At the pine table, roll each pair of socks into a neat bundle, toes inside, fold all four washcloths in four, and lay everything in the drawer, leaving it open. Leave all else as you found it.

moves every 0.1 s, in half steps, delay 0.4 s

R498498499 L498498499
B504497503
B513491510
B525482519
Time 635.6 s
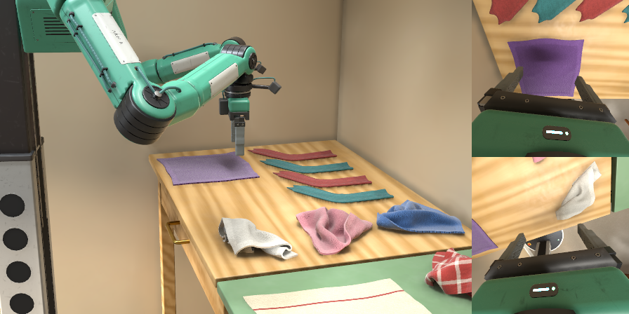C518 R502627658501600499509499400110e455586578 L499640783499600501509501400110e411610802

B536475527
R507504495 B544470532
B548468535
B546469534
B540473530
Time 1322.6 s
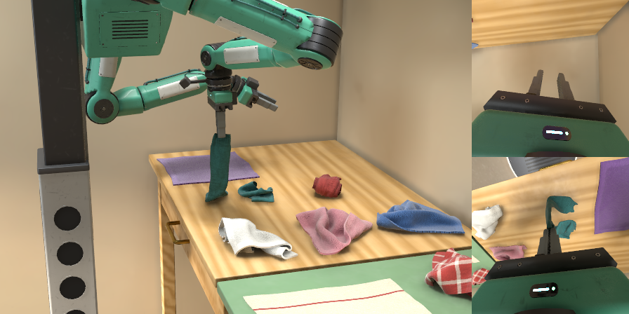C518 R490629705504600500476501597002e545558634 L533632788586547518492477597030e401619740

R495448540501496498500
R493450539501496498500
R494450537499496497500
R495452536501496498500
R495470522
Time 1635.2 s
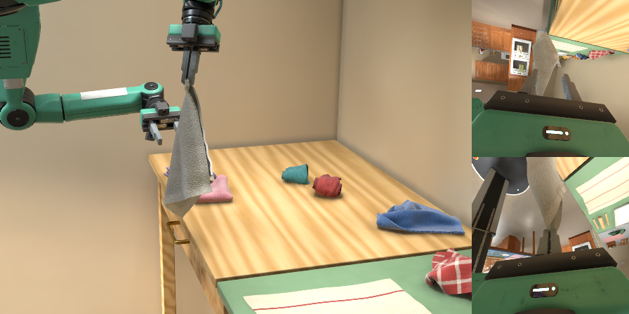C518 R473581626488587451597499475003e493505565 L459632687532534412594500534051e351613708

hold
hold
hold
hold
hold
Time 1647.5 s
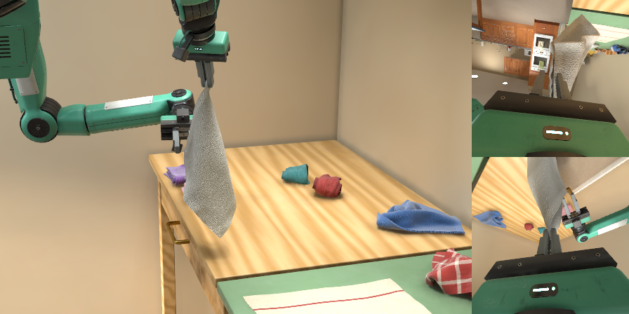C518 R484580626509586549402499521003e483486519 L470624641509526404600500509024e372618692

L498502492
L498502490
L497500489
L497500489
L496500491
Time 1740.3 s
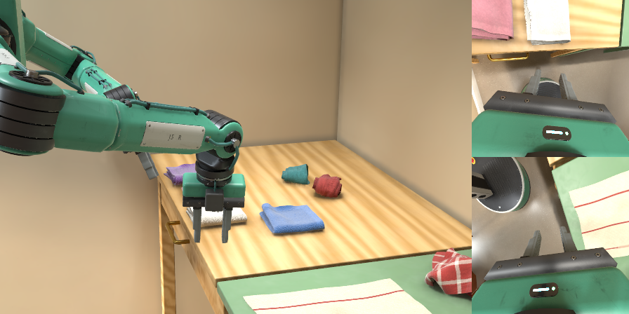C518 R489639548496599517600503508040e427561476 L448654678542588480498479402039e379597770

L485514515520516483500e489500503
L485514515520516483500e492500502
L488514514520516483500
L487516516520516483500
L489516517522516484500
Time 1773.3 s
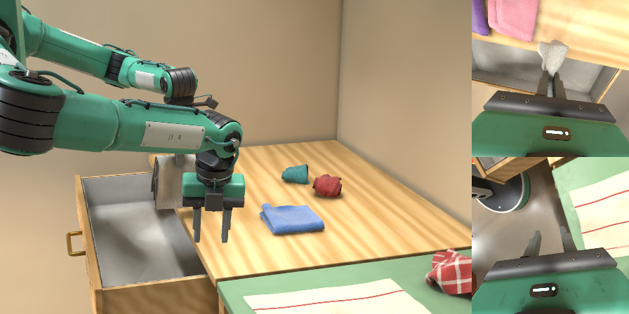C518 R489639548496599517600503508040e427561476 L460644676497599513526513404010e413595750

L452534543512500504500e473500524
L453542550512500504500
L453546559512500504500
L454546561512500502500
L456546565512500502500
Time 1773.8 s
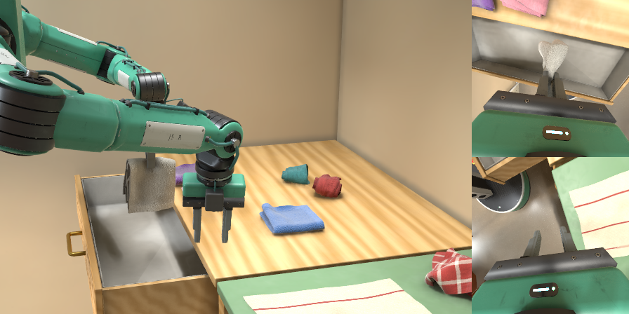C518 R489639548496599517600503508040e427561476 L443648682495598518526519405010e406593757

L462544568512500504500
L466536568510500503500
L469530567511500501500e461486527
L471526568511500501500
L472522574510500503500
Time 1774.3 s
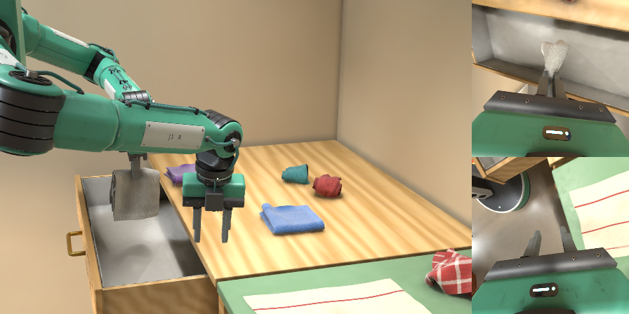C518 R489639548496599517600503508040e427561476 L432659696492596528526529408010e396594763

L471520575510500503500
L473518576510500503500
L473518576512500504500
L474516575512500502500
L477514569511500501500e468480517
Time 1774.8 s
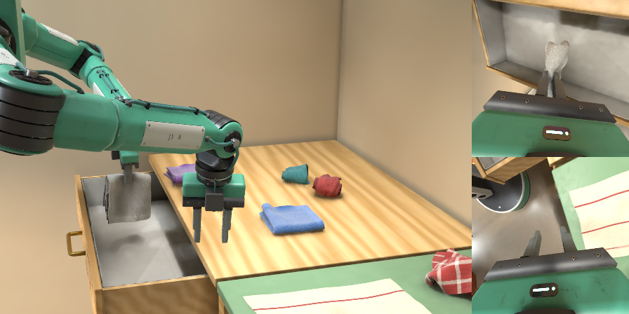C518 R489639548496599517600503508040e427561476 L423668717489592537525538411010e381590772

L480512564508500502500
L484510560506500501500
L485510558506500501500
L483510554506500501500
L484508552506500501500
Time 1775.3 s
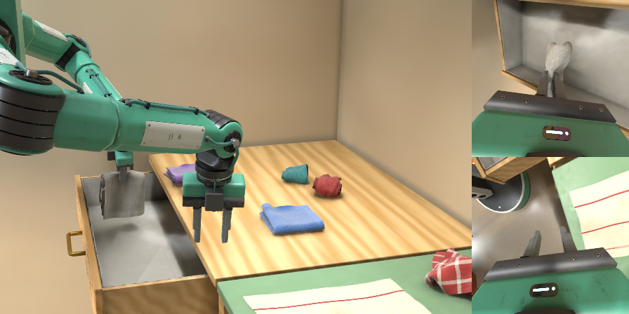C518 R489639548496599517600503508040e427561476 L416673736487588545523547415010e370585778

L484506551
L486506547504500500500
L487506545506500501500
L488504539
L492500523
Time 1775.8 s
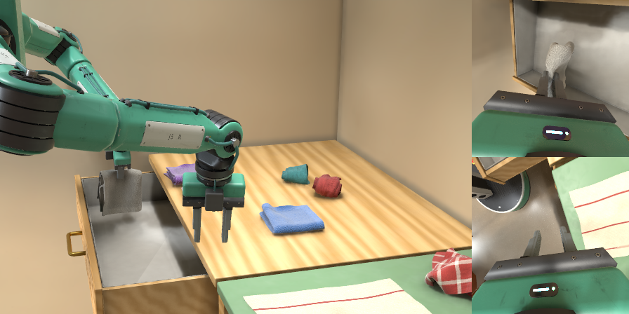C518 R489639548496599517600503508040e427561476 L412676751486586549523551417010e362581780

L495498509502500501500
hold
hold
hold
hold
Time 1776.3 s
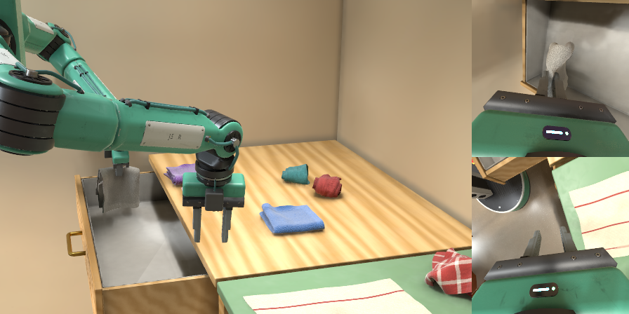C518 R489639548496599516600503508040e427561476 L410677760486584552522554419010e358580781

hold
hold
hold
hold
hold
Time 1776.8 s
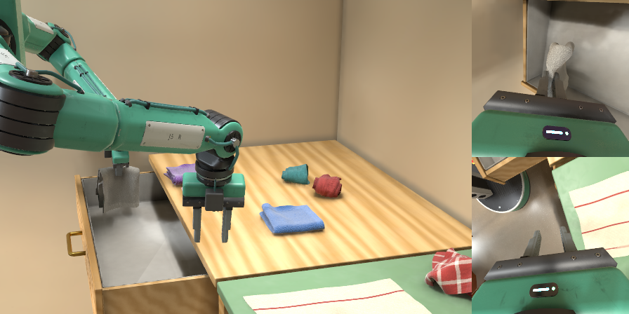C518 R489639548496599516600503508040e427561476 L410677760485584552522554419010e358580781

hold
hold
hold
hold
hold
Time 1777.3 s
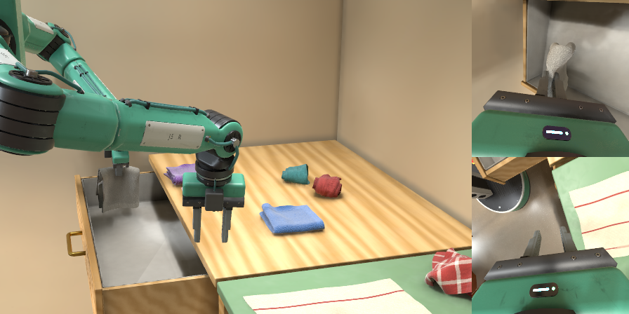C518 R489639548496599517600503508040e427561476 L410677760485584552522554419010e358580781

hold
hold
hold
hold
hold
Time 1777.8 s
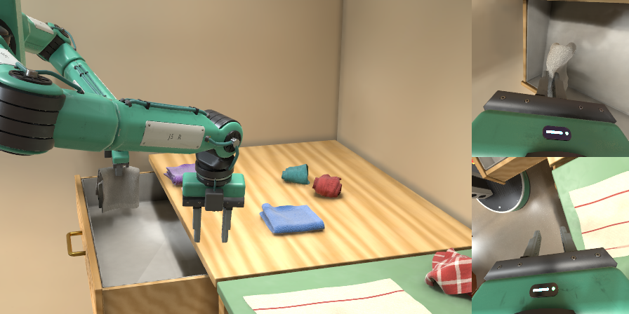C518 R489639548496599517600503508040e427561476 L410677760485584552522554419010e358580781

hold
hold
hold
hold
hold
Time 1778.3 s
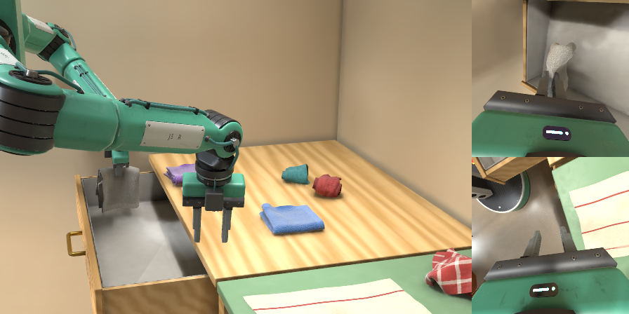C518 R489639548496599516600503508040e427561476 L410677760485584552522554419010e358580781

L497500514504500500500
L494500528508500502500
L491502529508500502500
L492502523509500500500
L495502518509500500500
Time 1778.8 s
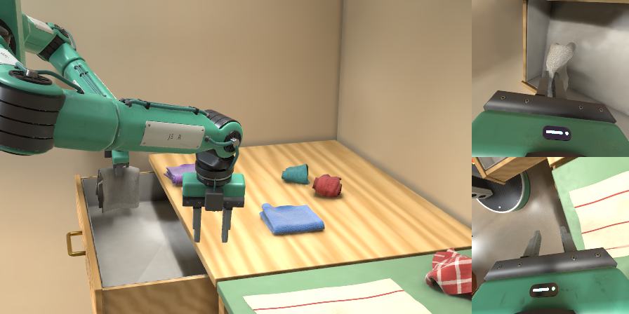C518 R489639548496599517600503508040e427561476 L410677761485584553522555419010e358580781

L496504512508500502500
L497506505508500502500
L498508499506500501500
L500512491504500500500
L504518484
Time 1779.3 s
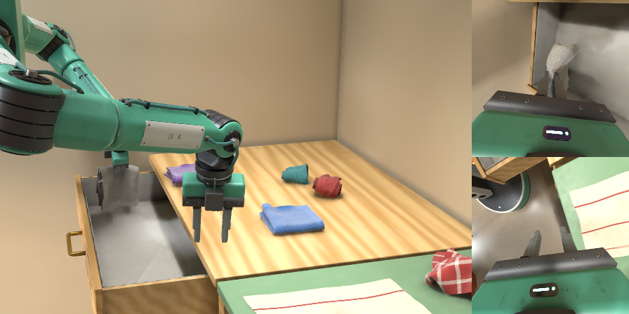C518 R489639548496599516600503508040e427561476 L408678767484579559521561423010e358580781

L505522478502500501500
L505524473502500501500
L506522472
L506518472503500499500
L504514471
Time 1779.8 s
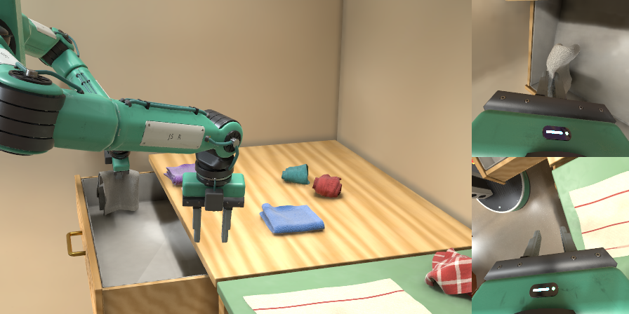C518 R489639548496599516600503508040e427561476 L409683765483577561521563426009e362585779

L505512469502500501500
L506512467
L507514470502500501500
L507516470e530520482
L507518470503500499500
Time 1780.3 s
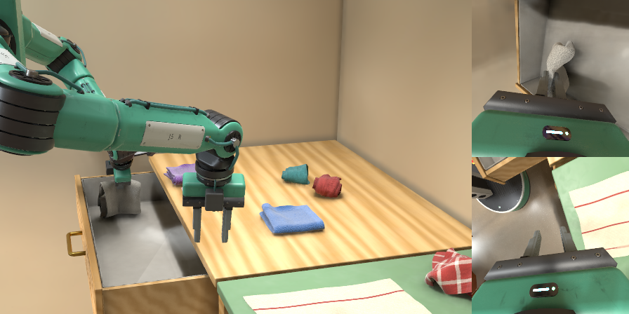C518 R489639548496599517600503508040e427561476 L411688757483576562521565426009e368591776

L506522467
L505528469502500501500
L505530469504500502500
L506530472
L503518481
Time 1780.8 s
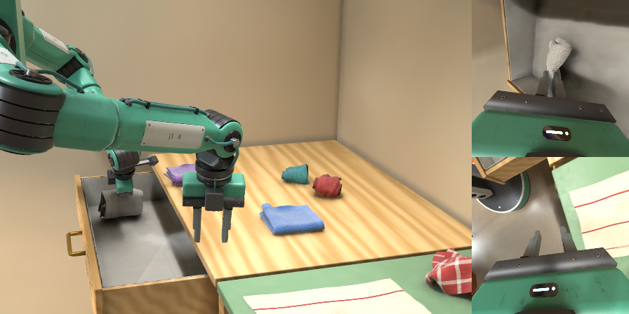C518 R489639548496599517600503508040e427560476 L413692749483575563520566427009e374596772

L500506496
hold
hold
hold
L500510491
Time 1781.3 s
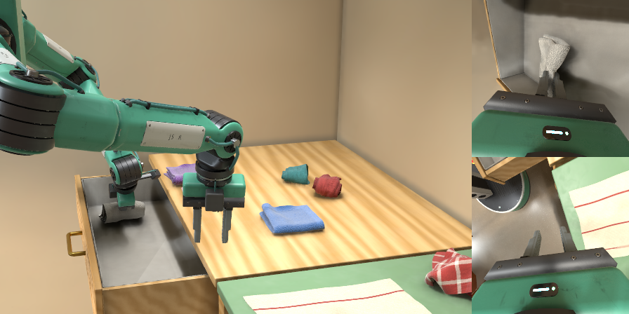C518 R489639548496599517600503508040e427560476 L415699742482574565520567428009e379603766

L501522480502500501500
L503526477
L504524480503502499500
L502522483e519516481
L499518484502500501500
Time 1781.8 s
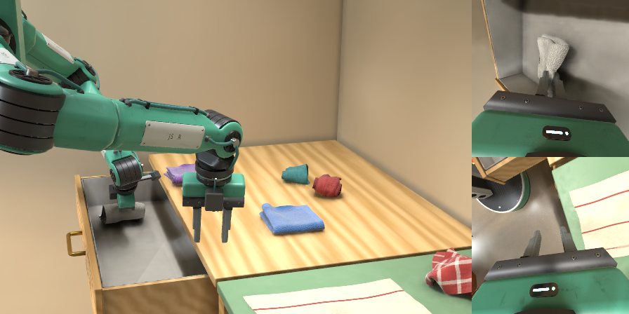C518 R489639548496599517600503508040e427560476 L415701741482574564520567428009e379604766

L503516486
L499516488
L501514489
L502510492
L500506496
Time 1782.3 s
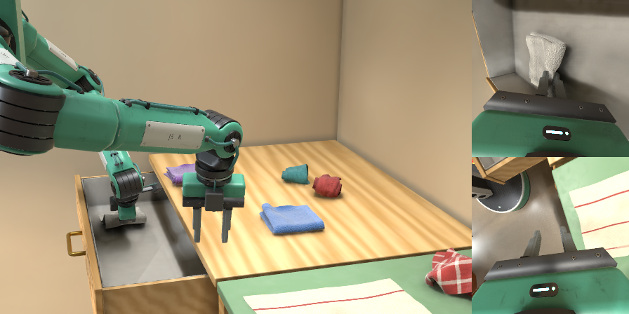C518 R489639548496599517600503508040e427561476 L417707736482573566519568429009e384610760

hold
hold
hold
L497498501500500500509
L499498502500500500510
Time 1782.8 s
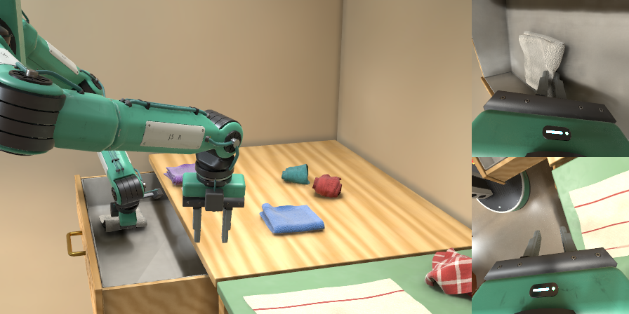C518 R489639548496599517600503508040e427561476 L417710734482573566519568429009e385612758

L499498502500500500508
L499498502500500500506
L497496501
L497496501500500500509
hold
L500498500
